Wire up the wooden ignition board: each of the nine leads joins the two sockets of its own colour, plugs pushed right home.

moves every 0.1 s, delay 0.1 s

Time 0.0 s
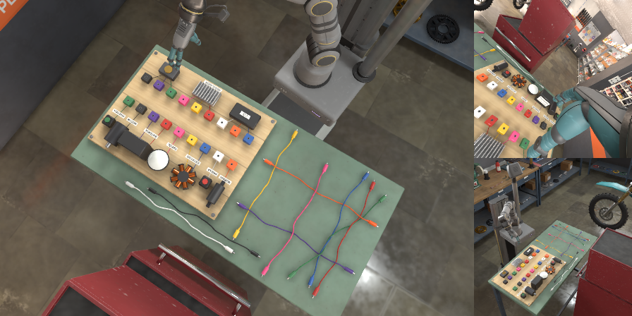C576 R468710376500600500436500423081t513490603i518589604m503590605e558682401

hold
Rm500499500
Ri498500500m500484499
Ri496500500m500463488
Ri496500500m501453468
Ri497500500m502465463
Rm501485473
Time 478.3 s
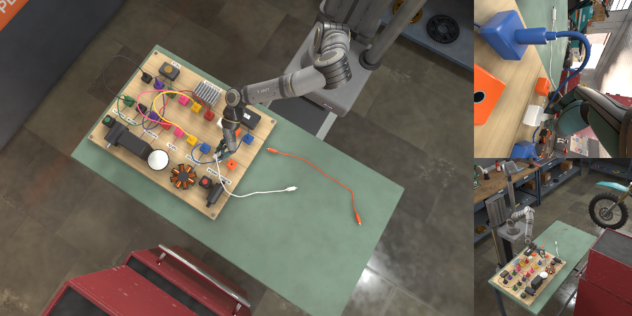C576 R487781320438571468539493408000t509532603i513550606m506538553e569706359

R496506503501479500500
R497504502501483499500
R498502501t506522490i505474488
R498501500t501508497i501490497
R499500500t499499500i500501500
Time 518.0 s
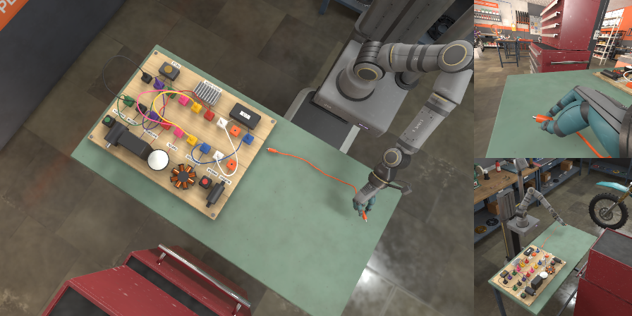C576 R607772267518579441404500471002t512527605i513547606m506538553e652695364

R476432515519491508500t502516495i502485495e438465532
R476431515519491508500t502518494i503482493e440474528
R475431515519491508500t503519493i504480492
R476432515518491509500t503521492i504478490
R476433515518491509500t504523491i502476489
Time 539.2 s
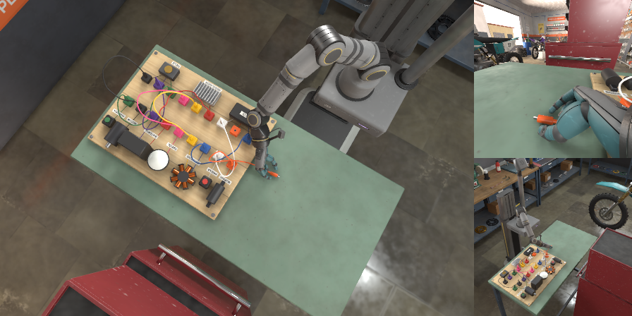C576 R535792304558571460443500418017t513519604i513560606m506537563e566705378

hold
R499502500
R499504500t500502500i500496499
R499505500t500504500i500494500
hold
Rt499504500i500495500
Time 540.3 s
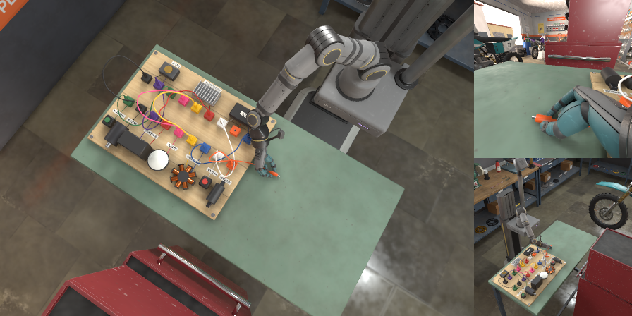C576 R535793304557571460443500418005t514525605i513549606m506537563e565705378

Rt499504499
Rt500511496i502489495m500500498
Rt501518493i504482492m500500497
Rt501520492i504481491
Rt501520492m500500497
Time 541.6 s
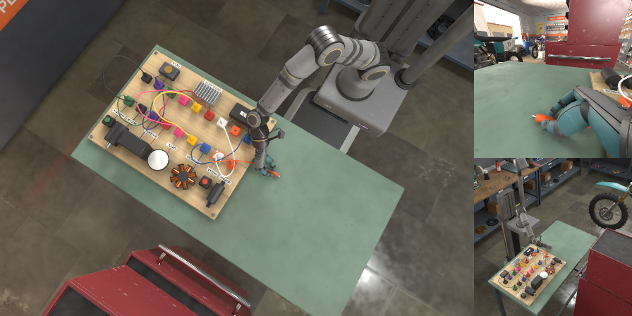C576 R535792304557572460443500418002t514528604i514547605m506537556e566705378

R500464499504495507500t500508498i502492497m500500498
R500458499507490512500
R499455500509487516500t500509497m500501498
R498454502509486518500t501511497i501490497m500501499
R496456504509486519500t501513496i501488495
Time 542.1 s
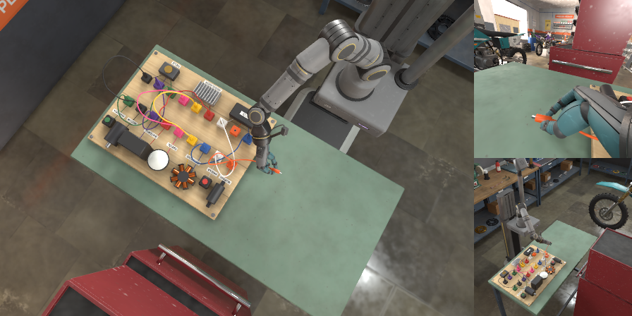C576 R535779305553579469450500413003t513527604i514547605m506537553e574697377

R494456507509486520500t501510497i501490496
R491458510508485520500t501509498
R489459513507485520500i502491497
R487462515506485520500i501491497
R486464518505485521500t501510497
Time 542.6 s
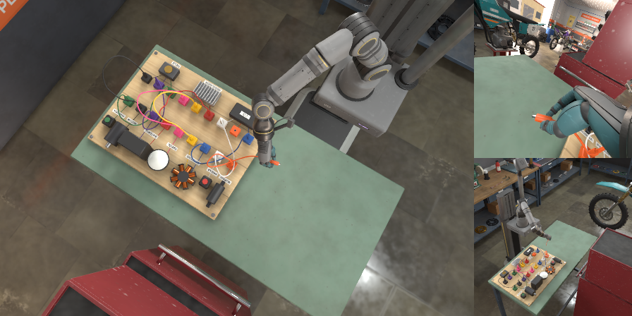C576 R532762308534593488468500405003t514527605i514547605m506538553e584689377

R484467521504485521500
R481471524504486521500
R478476526503486521500
R476482528502486521500
R475488530501485521500
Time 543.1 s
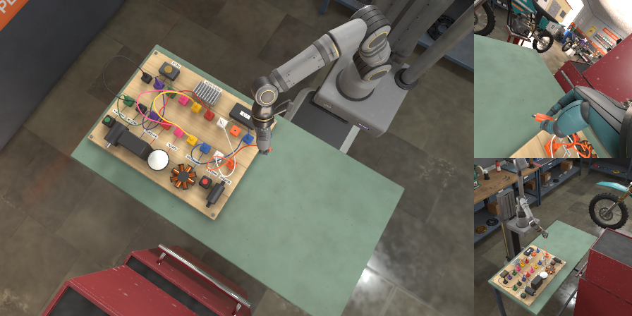C576 R525750317507600499487500401003t514527605i513548605m506538553e589686379

R475494532500485521500
R474497533499485522500
R474500534499486522500
R473502534498486522500
R474506533497486521500
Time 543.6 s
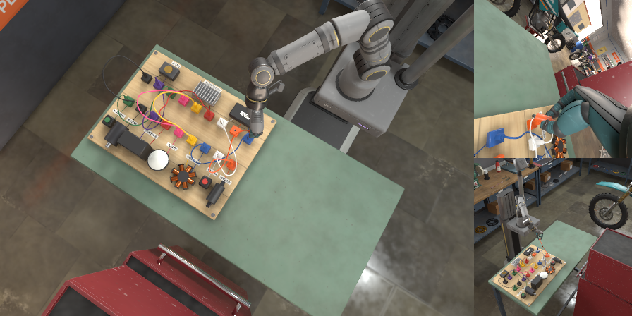C576 R514747330478597498508499400003t514527605i513548605m506538553e591685383

R475513531496485521500
R478521528495485521500
R484530522494486521500
R490537516494486521500
R495542510493486521500
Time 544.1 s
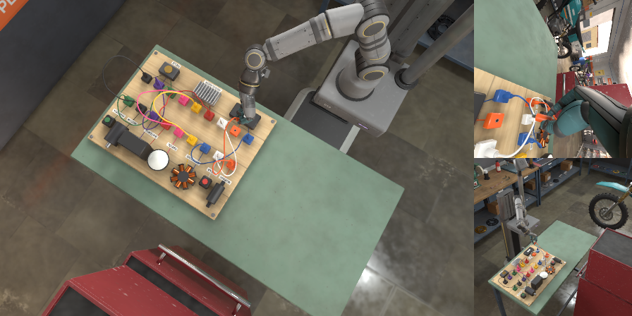C576 R504752342452587486528499404003t514527605i513548605m506538553e589685388

R498545506493486519500
R501544503494488514500e476515532
R501536501496492510500e476520548
R500526500496495507500e479523556
R499515500t501511497i502489496e486521545
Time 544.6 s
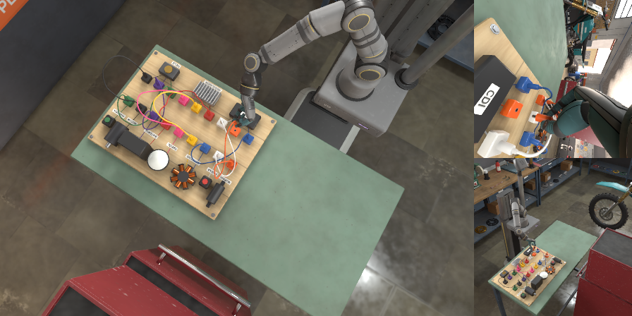C576 R503769344438573470544500410003t514527605i513548605m506538553e582690397

R499510499498499503500t501509497i502491497e491516529
R499507499e494511517
R500506499e496507510
hold
R500502500
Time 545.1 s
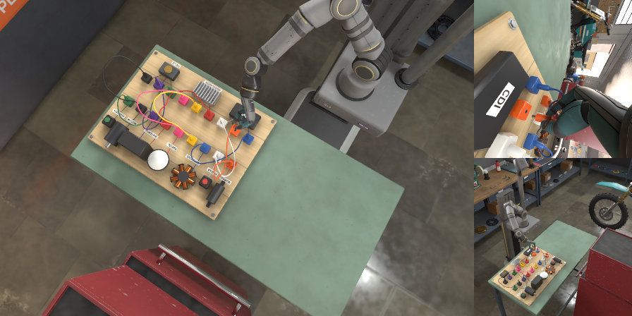C576 R503774344436569467546500411003t514527604i514548606m506538553e578696409

hold
hold
hold
R500502499495500497500e495509510
R500505499491499495500
R500507499491500495500e490519520
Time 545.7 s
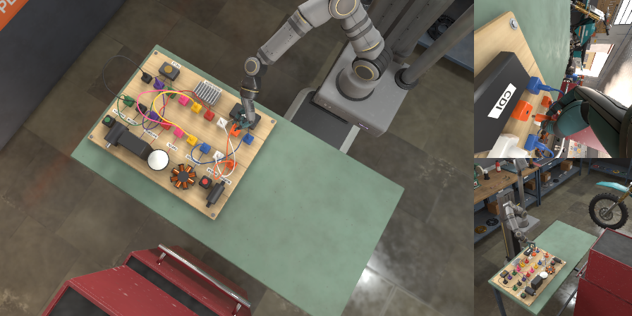C576 R503775344436569466546498411003t514527604i514548606m506538553e577697410

R499507500e492516516
R500507499e495512512
R500506500e496510509
R500506500e497509508
R499505501500498500500e496509507
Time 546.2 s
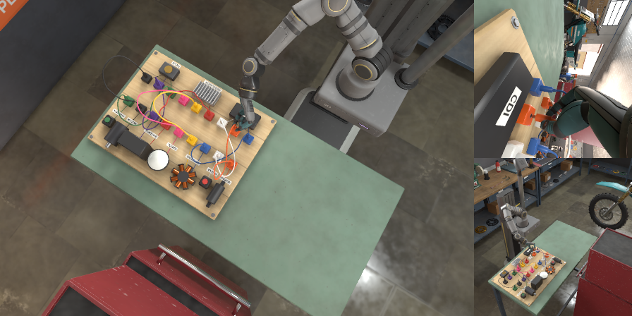C576 R503777343439569461545490411003t514527604i514548606m506538553e574703416

R498505501500492500500e492512505
R498505501500484500500i501489496e487517502
R497505502500479500500t501512496i501487495e483522500
R497505502501476500500t502514496i502485494e480523496
R497505503501475500500t503515495i503484493
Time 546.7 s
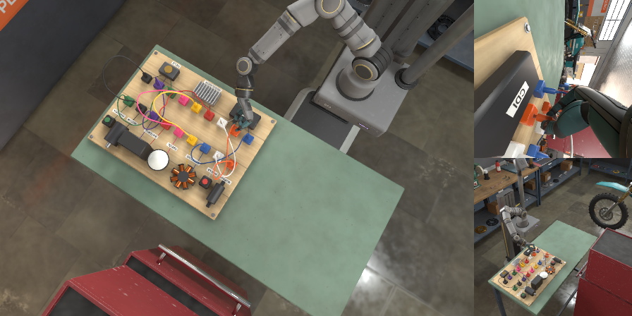C576 R503779344446568451559490420002t513528604i513548605m506538553e571708418

R497505502501474499500t503517494i503482492
R497505502501475499500t503519493i504480491
R497505501501478499500
R498505501501492500500
R499505499500506500500t504519493
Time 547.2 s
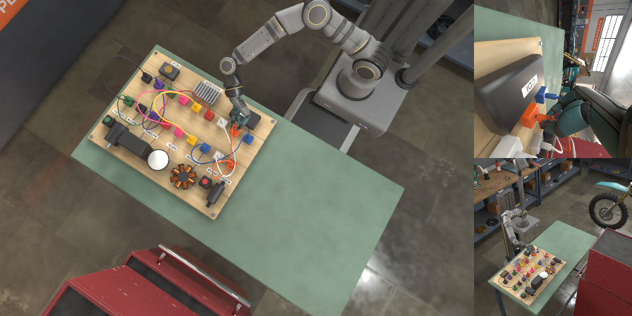C576 R502779344464569437581490443002t513528604i513547605m506538553e563716415

R501505499501518500500
R502505498501523500500e518489522
R502505498501525500500e519491524
R502505498500526500500e519496526
R502505497500526500500e517498523
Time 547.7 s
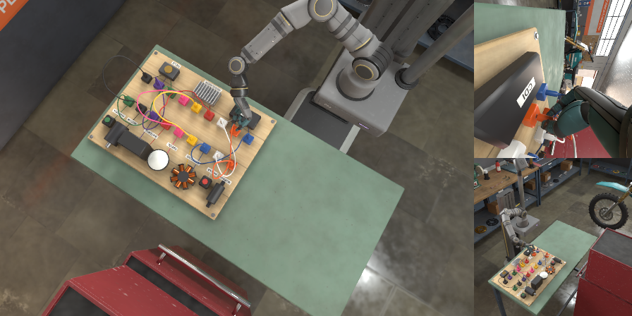C576 R503780344450569447566490426002t513528604i513547605m506538553e567714419

R501505497500523499500e514500520
R500505499501510499500e505504511
R498505500501497500500e496508502
R498505501501491500500
hold
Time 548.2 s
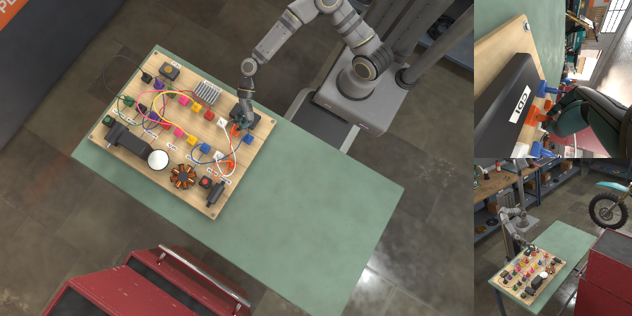C576 R503780344442569456552490415002t513528604i513547605m506538553e572713425

hold
hold
hold
R497505500500492499500t506522491i505477489
R497506500500484499500t506528487i506472484
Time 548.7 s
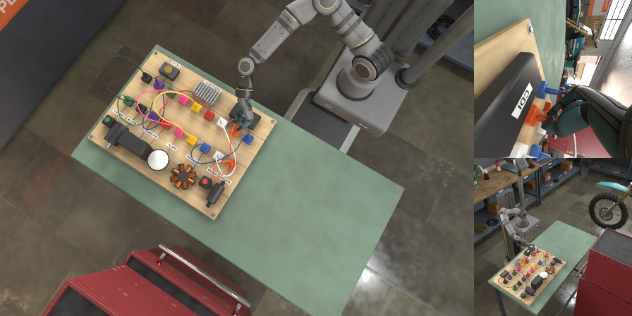C576 R503780344444569454556490418002t513528604i513548605m506538553e571714425

R496506501500478500500t506529486i506471483
R496507501501475500500i507471483
R496507501501474500500
R496506501501477499500
R498506500501490499500
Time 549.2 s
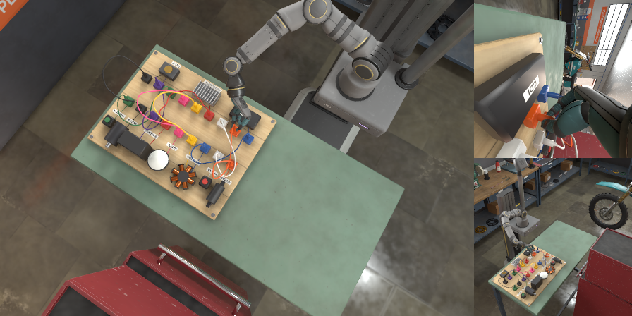C576 R502780344460568439578490438001t514529604i513548605m506538553e565720421

R500506499501505500500
R501506498501517500500
R502506498500523500500
R501506498500525500500
R501506498500523500500
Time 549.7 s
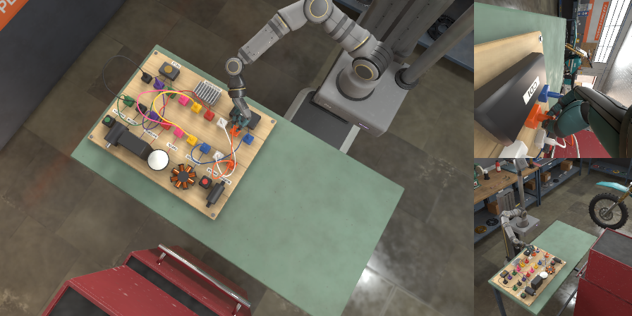C576 R503781344454568443571490430001t512529604i513548605m506538553e566719421

R500506499501511499500
R498506501501496499500
R496506501501483499500t510529485
R496506502501478500500
R497505501501483500500
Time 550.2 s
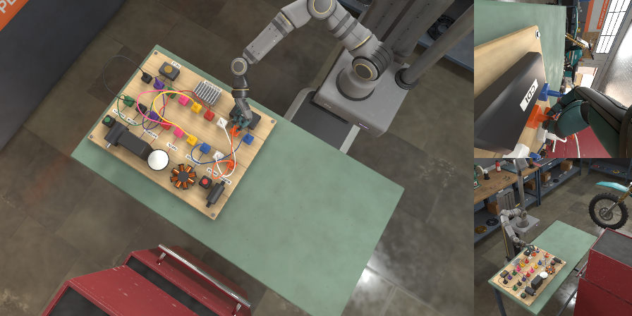C576 R503781344452568445569490428001t512529604i513547605m506538553e568718423

R498503500t507522491i505477489
R499502499t502507498i502491497
R499501499t499499500i500500499
R499500499t499498500i500501500
Rt500498500i500501500
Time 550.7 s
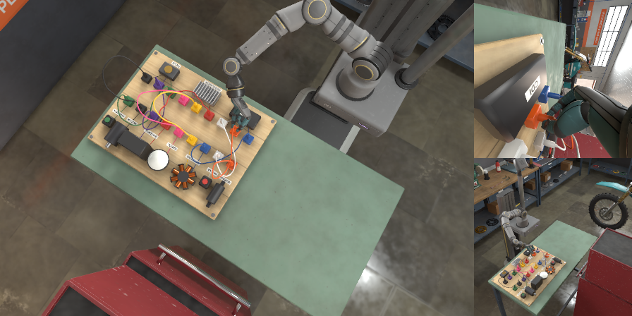C576 R502781344459569440576490436003t512528604i513550606m506538553e565720420

Rt500497500i500501500
R500499499t500494500i500505499m500500501
Rt500494500i499508499m500501503
Ri499506500m500499504
Ri500503500m500498506
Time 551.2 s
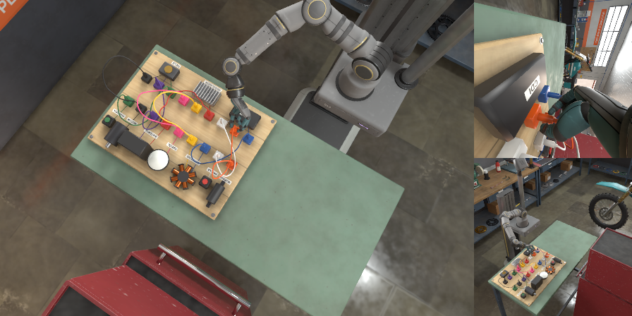C576 R502781344459569440576490436013t512522604i513557605m506538554e565720420

Rt501497500i500502500m500499504
R502496503m499501503
R504492506m500500502
R507487510m500500502
R509484512
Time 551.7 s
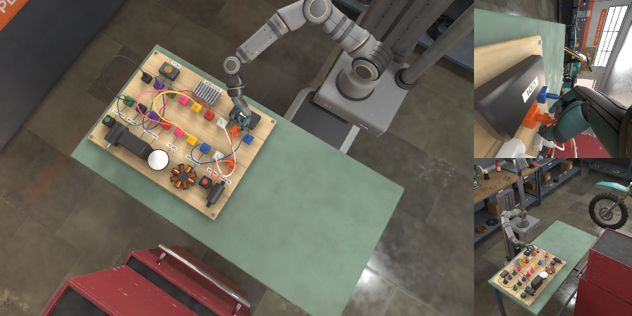C576 R503779345459569440576490436017t513519604i513560605m505537560e565719421

R510480515m500500502
R511479516
R509483513
R506489509
R503495504
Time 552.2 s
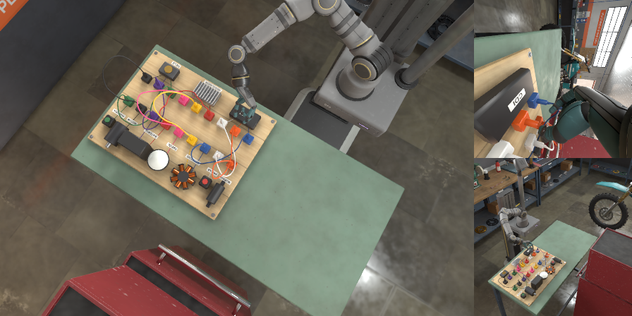C576 R507772351459569441576491436017t513519604i513560605m506537562e571714424

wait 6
R500500499
hold
hold
R505491506
R509479513
R511461517
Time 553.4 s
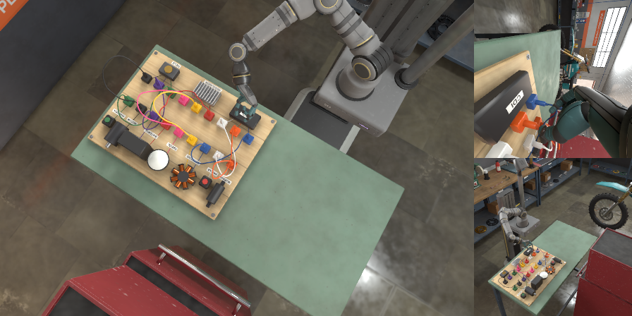C576 R508771352459569440576490436017t513519604i513560605m506537562e572713425

R511448516t500496500i500504500
R509438512t500491500i500510500
R508435511t500490500i500510500
R511438517
R517444527
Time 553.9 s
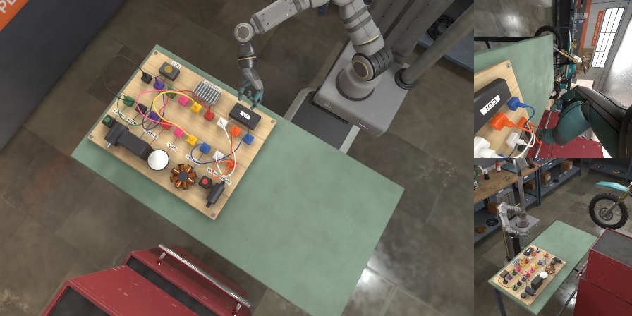C576 R512752358459569441576491436028t513512604i513568605m506537562e582703426

R524454538e536478502
R529464545
R528474544
R524482539
R516490526
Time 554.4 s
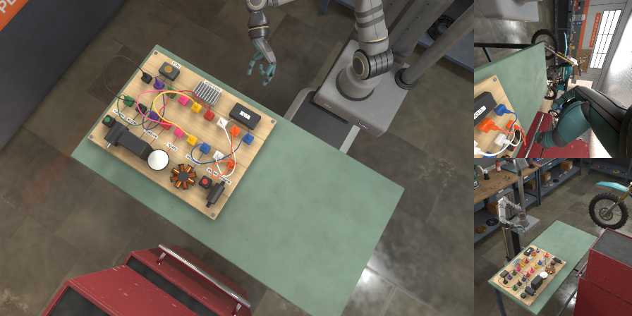C576 R521733372458569441576491436033t513508604i513570605m506537562e596695426

hold
hold
hold
hold
hold
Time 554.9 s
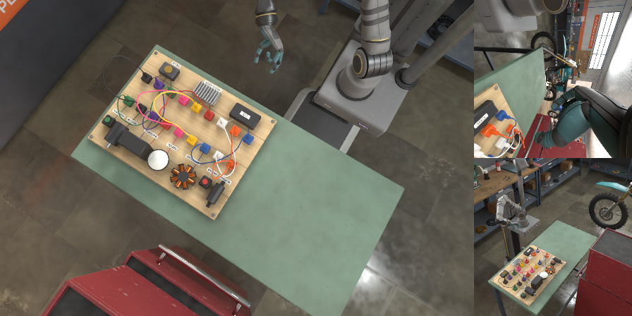C576 R525731378459569440576490436033t513508604i513570605m506537562e600693427

hold
hold
hold
hold
hold
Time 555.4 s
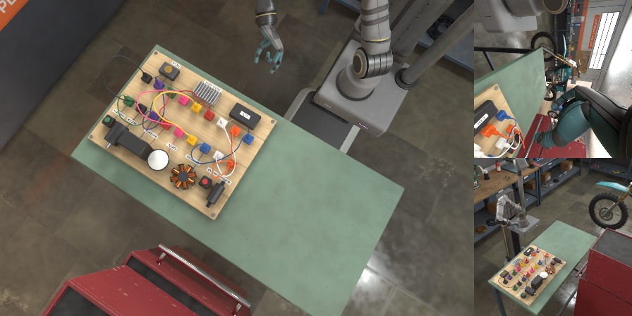C576 R525731378459569440576490436033t513508604i513570605m506537562e600693427

hold
hold
hold
hold
hold
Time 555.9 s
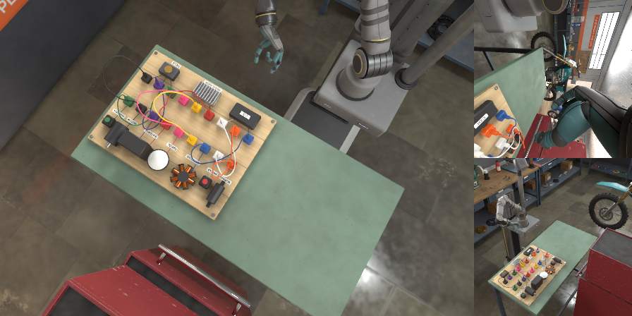C576 R525731378459569440576490436033t513508604i513570605m506537562e600693427

done
